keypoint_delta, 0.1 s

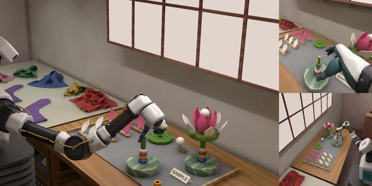R 44 726 1554, -31 87 37, 57 -14 81, 94, tips 15 -10 124, 20 103 125, 5 94 126, -10 40 66, -21 39 59. Base. Camera 915, 0 33 94, 100 -1 0

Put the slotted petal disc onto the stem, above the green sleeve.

R500500500498501497503499504t500498500i504502500m501513499r500500500l500501501
